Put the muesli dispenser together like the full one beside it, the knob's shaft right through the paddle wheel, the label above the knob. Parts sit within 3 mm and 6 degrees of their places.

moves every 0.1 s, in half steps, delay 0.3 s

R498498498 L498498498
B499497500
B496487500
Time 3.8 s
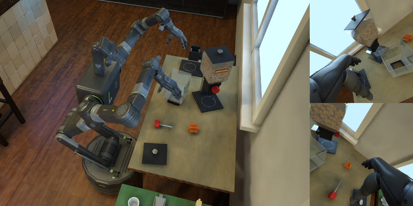C549 R525760498500600500597500477096t515488623i521606624m504606625r487607622l472604602e474726430 L539752600500600500403500524096t515512623i521394624m504394625r487393622l472396602e475753650

B492474501
B488462501
B485452501
B482443501
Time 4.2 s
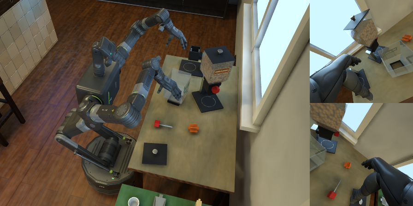C549 R525760497499600499597500477096t515488623i521606624m504606625r487607622l472604602e473726428 L539753598499600499403500523096t515512623i521394624m504394625r487393622l472396602e474753649

B481438501
B480437501
B480438501
B482442502
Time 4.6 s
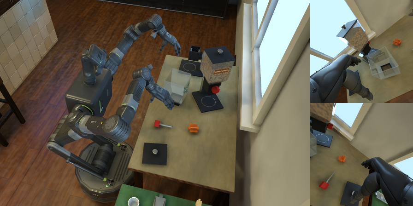C549 R512760477500600500597500477096t515488623i521606624m504606625r487607622l472604602e463727411 L526752578500600500403500523096t515512623i521394624m504394625r487393622l472396602e464753632

L498498502 B484449501
B487458501
B490469500
B495482501
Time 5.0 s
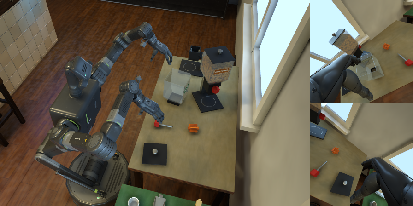C549 R499760455500600500597500477096t515488623i521606624m504606625r487607622l472604602e450726389 L512752556500600500403500523096t515512623i521394624m504394625r487393622l472396602e449753609

R503500507
hold
hold
hold
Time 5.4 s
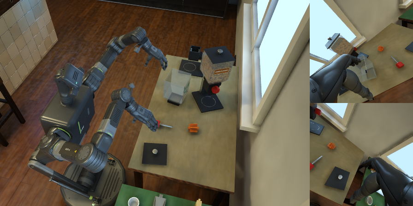C549 R493760444500600500597500477096t515488623i521606624m504606625r487607622l472604602e443726377 L506752546500600500403500523096t515512623i521394624m504394625r487393622l472396602e442753597

hold
hold
hold
hold
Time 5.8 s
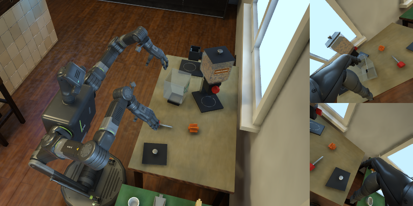C549 R494760446500600500597500478096t515488623i521606624m504606625r487607622l472604602e444726377 L507753548500600500403500523096t515512623i521394624m504394625r487393622l472396602e442753597

hold
hold
hold
hold
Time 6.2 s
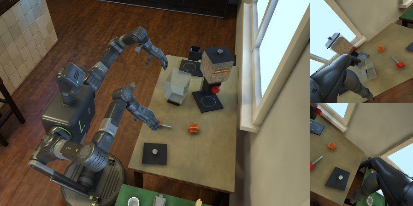C549 R493760445500600500597500478096t515488623i521606624m504606625r487607622l472604602e443726377 L507752547500600500403500523096t515512623i521394624m504394625r487393622l472396602e442753597

Li501500500r500505501
Lm501500500r500528499l501515506
Li502500500m502500500r501560478l505546502
Lr502560452l507564478
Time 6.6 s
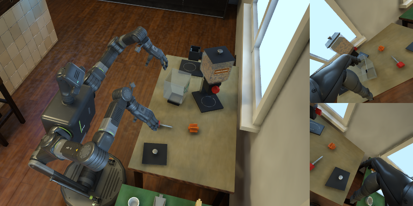C549 R493760445500600500597500477096t515488623i521606624m504606625r487607622l472604602e443726377 L507752547500600500403500523096t515512623i521394624m504394625r487393622l472396602e442753597

Lr503536447l506549454
Lr502509465l503521458
Ll500500478
Ll500499493
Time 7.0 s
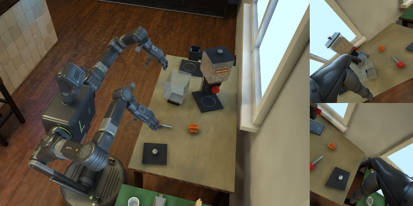C549 R494760445500600500597500477096t515488623i521606624m504606625r487607622l472604602e443726377 L507753547500600500403500523096t515512623i523394624m506394625r490458589l477453596e442753597

L501500496500498500500t500496501i501507501m500504500r500500499l501499496
L506506491498494498500t500490501i501513501m500510500
L512516484496486497500t500489501i500514501m500512500
L522528474495478497500t500488500i500512500m500512500
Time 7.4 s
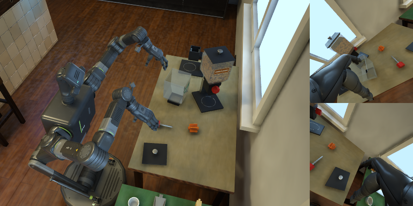C549 R493760445500600500597500477096t515488623i521606624m504606625r487607622l472604602e443726377 L507753547500600500403500523096t515512623i523395624m506394625r490460567l478461562e442753597

L532536466495470495500t500488500i500512500m500512500
L537544459493466492500t500487500i500511500m500512500
L540548457493462492500t500487500i500505500m500512500
L540550457491462494500t500495500i500505500m500505500
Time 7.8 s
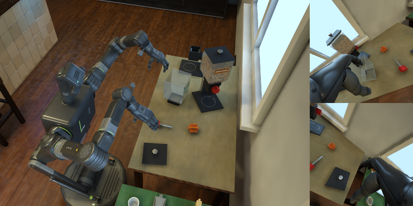C549 R493760445500600500597500477096t515488623i521606624m504606625r487607622l472604602e443726377 L510757544501600497401502512074t515499624i524411626m506408625r490460566l479461560e443753597

L542550456491460494500t500497500m500505500
L542548458491462492500i500501500m500501500
L540548457491462492500t501485498i499506499m500508498r500500498l500500499
L540548457491460492500t500497500i500501500m500502500r500500499l500501500e544486466
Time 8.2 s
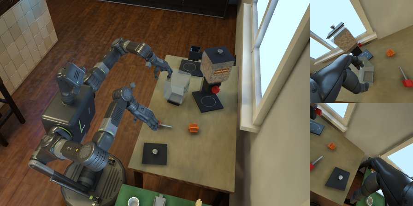C549 R494760445500600500597500477096t515488623i521606624m504606625r487607622l472604602e443726377 L520768535508599493402506483052t515487624i524421626m506419625r490460566l479461560e449752593

L540550455491460492500t500489499i500507499m500506499r500500499l500500499e549486459
L540548455491460492500t499505501i501498500m501498501r500500501l500500501e553488454
L540550455491462494500i500498500
L540548457491460494500
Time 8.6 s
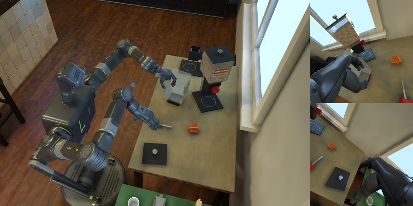C549 R494760445500600500597500477096t515488623i521606624m504606625r487607622l472604602e443726377 L528777527514599491409509460040t516479624i523424625m506424625r490460565l479461559e456751588

L540550457491460494500t500503500m500499500
L540550455493460492500
L540550455493462492500
L540550455491462492500
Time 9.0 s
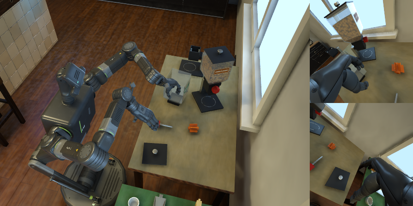C549 R494760445500600500597500477096t515488623i521606624m504606625r487607622l472604602e443726377 L536787519521597489423509437045t515483625i524423625m507423625r490460566l478461560e467749579

L540548457491460492500e546514426
L540548455491460492500e543514421
L540548455491460492500
L540550455491462492500
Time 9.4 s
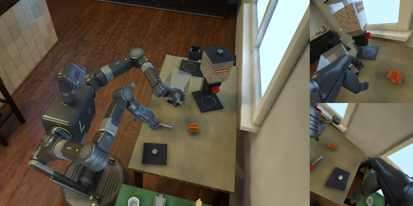C549 R494760445500600500597500477096t515488623i521606624m504606625r487607622l472604602e443726377 L545797511528596490443508419046t515484624i524423625m507423625r490460566l478461560e478752565

L540550455493462494500
L540548455493462494500
L538546457491462492500
L535542460491466492500
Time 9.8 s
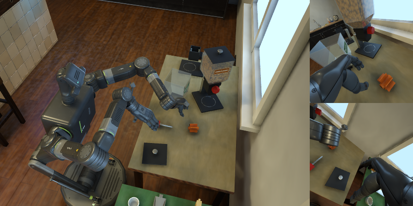C549 R494760445500600500597500477096t515488623i521606624m504606625r487607622l472604602e443726377 L554808502534594494467506406046t515484624i524423625m507423625r490460566l478461560e486756549

L529534467493472494500
L519524477497480495500
L511514488498488498500
L503504495
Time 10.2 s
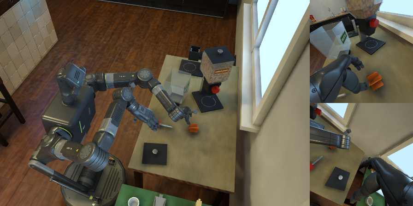C549 R494760445500600500597500477096t515488623i521606624m504606625r487607622l472604602e443726377 L562817494539592498491501400046t515484624i524423625m507423625r490460566l478461560e490763531

hold
hold
hold
hold
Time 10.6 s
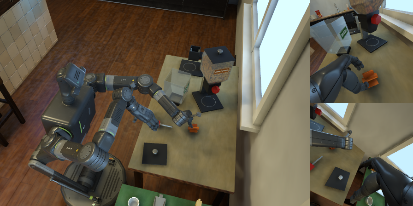C549 R494760445500600500597500478096t515488623i521606624m504606625r487607622l472604602e443726377 L564820492540592500499500400046t515484624i524423625m507423625r490460566l478461560e491767523

hold
L498494500
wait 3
R494494491 L504508501500500498500
R490490480 L510522500
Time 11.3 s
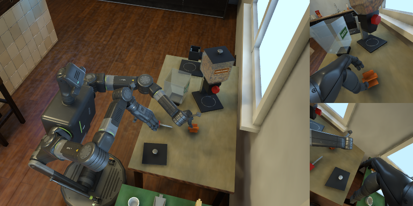C549 R494760445500600500597500477096t515488623i521606624m504606625r487607622l472604602e443726377 L564819492540592500499500400046t515484624i524423625m507423625r490460566l478461560e491767523

R484484462 L516538499
R480480449 L521546498t500497500i500502500m500503500
R477478444 L516542499t500494500i500505500m500505500
R477478446 L512530501
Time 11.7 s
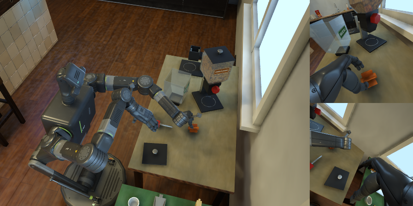C549 R493759443500600500597500477096t515488623i521606624m504606625r487607622l472604602e442726375 L566822492541591500499500400046t515484624i524423625m507423625r490460566l478461560e491768522

R482482459 L504512501498500498500t500495500i500504500m500505500
R487486475 L500502502t500496500i500504500m500505500
Lt500496500i500504500m500505500
R496496497 Lt500496500i500504500m500505500
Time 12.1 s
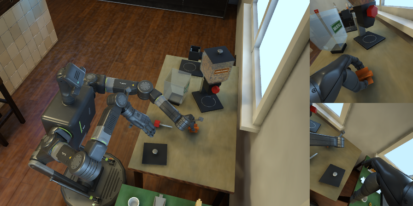C549 R489756432500600500597500477096t515488623i521606624m504606625r487607622l472604602e437727367 L569830492541591500499500400036t515479624i524427625m506428625r490460566l478461560e490773517

Lt500496500i500504500m500505500
Lt500496500i500504500m500505500
L498498500t500496500i500504500m500505500
Lt500495500i500504500m500505500
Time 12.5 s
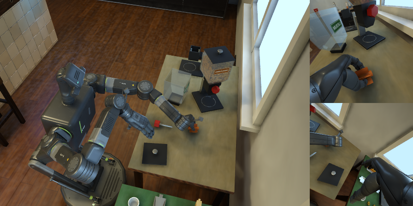C549 R488755430500600500597500478096t515488623i521606624m504606625r487607622l472604602e434727365 L569830492541591499499500400027t515474624i523432625m506434625r490460566l478461560e490774517

Lt500501500i500499500m500505500
Lt500497499i500501500m500501500
Lt501492498i500503499m499502499r500500498l501500498
L498496500t501487497i499506499m499503498r500500497
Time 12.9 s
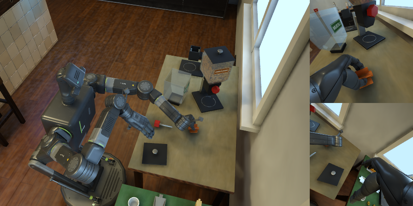C549 R488755430500600500597500477096t515488623i521606624m504606625r487607622l472604602e434727365 L569830492541591499499500400020t515472625i524435626m507438625r490460566l478461560e490774517

L498484502t501488497m499504498l501500497e502486498
L495470505t501489497i499507498m500505498r500500497l501500497
L482464519500504500500t501494499i500505499m500504499r500500497
L464472533500508500500r500500497l500500498
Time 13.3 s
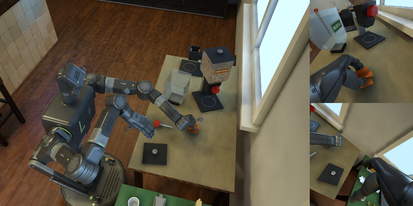C549 R488755430500600500597500477096t515488623i521606624m504606625r487607622l472604602e434727365 L569830492541591499499500400017t515469624i524435626m506439625r490460564l479461558e490774517

L443480556500512500500r500500497l500500498
L428486571500516500500t501492498l500500498
L418488581500518500500t501491497r500499497l500499498e473478639
L413490582500520502500t501490497i499505498m500504498l500499498e462480631
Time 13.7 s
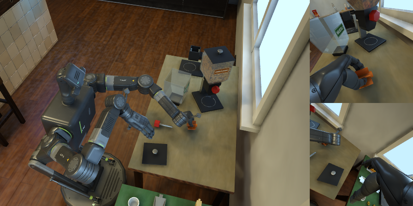C549 R488755430500600500597500478096t515488623i521606624m504606625r487607622l472604602e434727365 L565825496541591498495500400017t515470624i524436626m506440625r490460561l479461555e491769524

L410488579500520502500t501489497i499506498l500499498e453482625
L407488574500518502500r500499498e448490612
L402486565502516500500l500499499e444492601
L396484556502512500500l500499499e443492588
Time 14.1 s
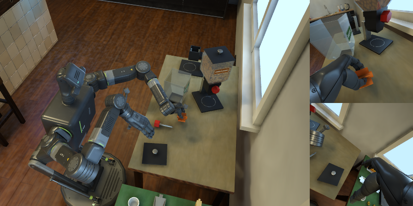C549 R488754430500600500597500478096t515488623i521606624m504606625r487607622l472604602e434727365 L549823511541591493483500402017t515469624i524436625m506440625r490459558l479460553e486765551

L391482542500510502500m500505498r499499499e443494576
L388482536500506502500e445498566
L391482540e442500563
L399484552502498500500e435504564
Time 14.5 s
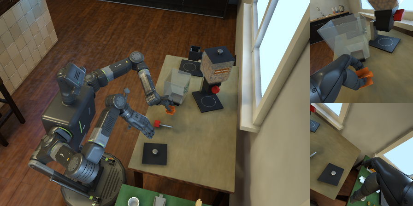C549 R488755430500600500597500478096t515488623i521606624m504606625r487607622l472604602e435728365 L530820523540591489473500404016t515469624i524436625m506440625r490459556l478459551e475763572

L421488575502494500500e420508569
L445496595502488502500e408514570
L471502608500486502500e399516564
L488504614500484500500t502492498i499505499m499504498r500499500
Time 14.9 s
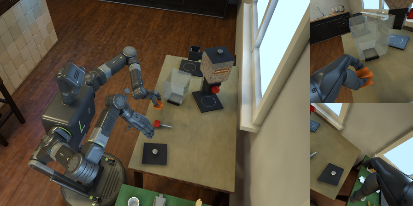C549 R488755430500600500597500477096t515488623i521606624m504606625r487607622l472604602e435727365 L510817532540591488472500404016t515469624i524436625m507440625r490458556l478458551e463763585

L495506613500484500500t502493499i499504499m499503499
L498506614502482500500
L498504614502482500500
L498504614502482500500t501493498
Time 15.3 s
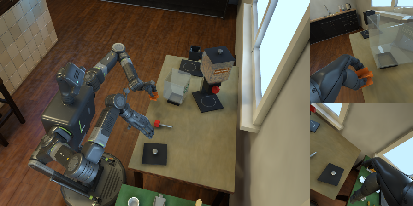C549 R488755430500600500597500478096t515488623i521606624m504606625r487607622l472604602e435728365 L504818554540591492481500402016t515469624i524436625m506440625r490458556l478458551e444766598

L498504606500484500500
L499504590500486500500
L499502565500490498500
L499500543502494498500
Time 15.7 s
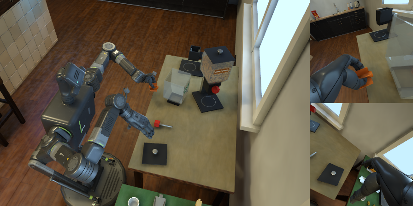C549 R488754430500600500597500477096t515488623i521606624m504606625r487607622l472604602e434728365 L504820576540592497492500400017t515470624i523436625m506440625r490457556l478458551e426769604

L500500520
hold
hold
hold
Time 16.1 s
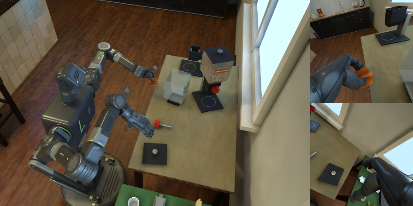C549 R488754430500600500597500477096t515488623i521606624m504606625r487607622l472604602e434728364 L504820589541591499498500400017t515470624i523436625m506440625r490457556l478458551e418770605

hold
L499496496
R498498498 L499496494
R499498496 Lt500493498
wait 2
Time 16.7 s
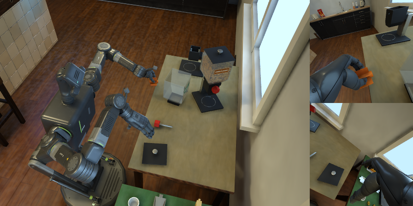C549 R488754430500600500597500477096t515488623i521606624m504606625r487607622l472604602e434728364 L504821589541591500498500400017t515470624i523436625m506440625r490457556l478458551e418770605

R498498498
hold
R498494498 L498494500
R496482499e504492503 L498482500e500478500
R496466499e505482505 L498466498e502454500
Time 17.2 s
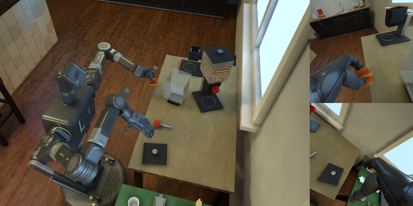C549 R488754430500600500597500477096t515488623i521606624m504606625r487607622l472604602e434728364 L504821589541591500498500400017t515470624i523436625m506440625r490457556l478458551e418770605

R496452499500500498500e503470507 L498450498e502434500
R496444497e500464508 L498442498e502436500
R498446498e500462508 L498446498e500442500
R500450498e501462506 L500450498e502446500
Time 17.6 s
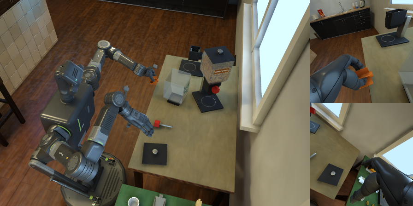C549 R487750430500600500597500477096t515488623i521606624m504606625r487607622l472604602e435726365 L504816589541591500498500400017t515470624i523436625m506440625r490457556l478458551e418766605

R500454498e499460506 L500450500e500444500
R501456496e497460504 L500452498e502446500
R501456496e499460504 L498454498e502448500
R501454496e499458504 L501452496e502448500
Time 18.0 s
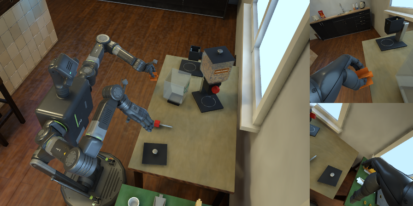C549 R487739430500600500597500477096t515488623i521606624m504606625r487607622l472604602e434719366 L504806589541591500498500400017t515470624i523436625m506440625r490457556l478458551e418755605

R500452498e501458506 L500452498e502446500
R500458498e501462504 L500458498e502448500
R500460498e503464505 L500458498e502450500
R501468496500500502500e504466501 L500464498e502452500
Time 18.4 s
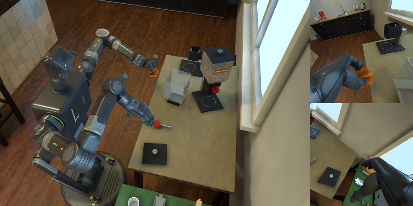C549 R487730430500600500597500477096t515488623i521606624m504606625r487607622l472604602e434711366 L504797589541591500498500400017t515470624i523436625m506440625r490457556l478458551e419744605

R501478496e504476501 L498474498e502460498
Re504490501 Le502478498
R498500498 L498498498
hold
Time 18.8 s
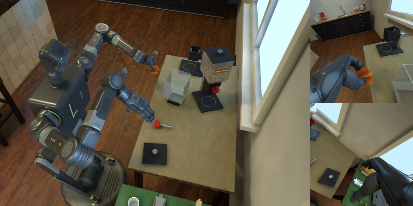C549 R488723430500600500597500477096t515488623i521606624m504606625r487607622l472604602e434704367 L504790589541591500498500400017t515470624i523436625m506440625r490457556l478458551e419734605

hold
hold
hold
B502504500
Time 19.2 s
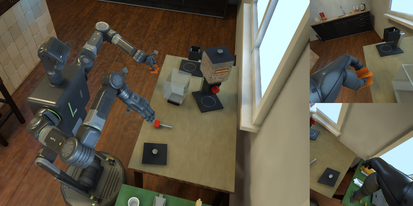C549 R488723430499600500597501477096t515488623i521606624m504606625r487607622l472604602e435703367 L504789589541591500498500400017t515470624i523436625m506440625r490457556l478458551e420731605

B505513500
B508525499
B512535499
L504506509498500502500 B515543499
B518550499
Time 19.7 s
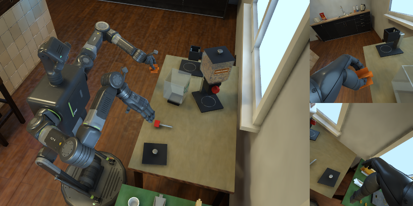C549 R488723430500600500597500477096t515488623i521606624m504606625r487607622l472604602e436703369 L505788590541591500498501400017t515470624i523436625m506440625r490457556l478458551e421731607

B519555498
B520557498
L500496498 B520557498
B520555499
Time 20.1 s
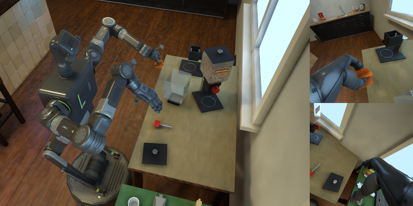C549 R498723446500600500597500477096t515488623i521606624m504606625r487607622l472604602e445702384 L515789605540591499498500400017t515470624i523436625m506440625r490457556l478458551e430731622

B518552499
B516547499
B514539498
Lt500494499 B511529499
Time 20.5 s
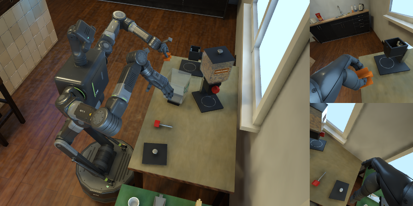C549 R512723467499600500597500477096t515488623i521606624m504606625r487607622l472604602e458703404 L529789626540591499498500400017t515470624i523436625m506440625r490457556l478458551e445731642

B507519500
B503509500
hold
hold
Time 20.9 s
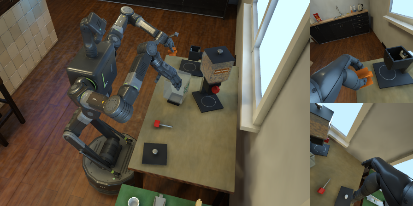C549 R522723482499600499597501476096t515488623i521606624m504606625r487607622l472604602e467703418 L540790641540592498497500400017t515470624i523436625m506440625r490457556l478458551e455731657

hold
hold
hold
hold
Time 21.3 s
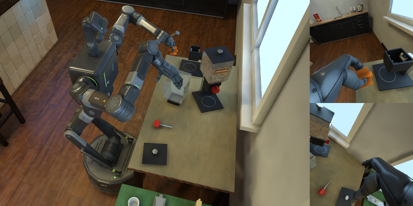C549 R522723482500600500597500476096t515488623i521606624m504606625r487607622l472604602e468703420 L541789641541591499497500400017t514470624i523436625m506440625r490457556l478458551e456731659

hold
hold
L509484498502502500500
L522470501502504500500
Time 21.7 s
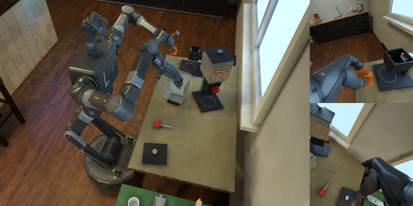C549 R522723484499600500597500476096t515488623i521606624m504606625r487607622l472604602e468702421 L541789642540592499497500400017t514470624i523436625m506440625r490457556l478458551e456731659

L546454504502508498500
L567444504504512499500
L589440504507514497500
L604446503507516497500
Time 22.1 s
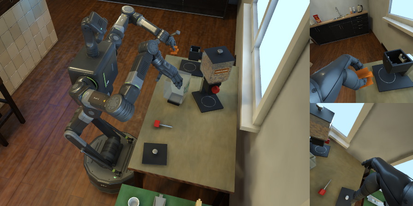C549 R522723483500600500597500476096t515488623i521606624m504606625r487607622l472604602e468703421 L543787642540592499496501400017t514470624i523436625m506440625r490457556l478458551e457732659

L610462503507516497500
L610476503509516498500t501491498i500505499m500504498
L597500504507514497500t501490497
L580520509507510497500i500506498m500505498
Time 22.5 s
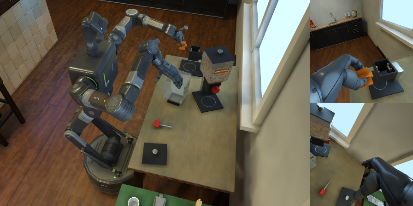C549 R522723483500600500597500476096t515488623i521606624m504606625r487607622l472604602e468703421 L559777643541591498487504401017t514470624i523436625m506440625r490457556l478458551e466737656

R496498499 L549530508505506497500t501489497
L522528505502504498500t501490498
L504516501
Lt501493499i499504499m500503499
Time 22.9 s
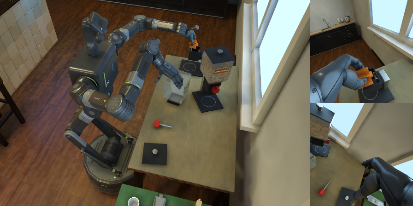C549 R523723483499600500597500476096t515488623i521606624m504606625r487607622l472604602e468703421 L578776645541591498478507403016t514469624i524436625m506440625r490457556l478458551e479743650

L496498497
hold
hold
hold
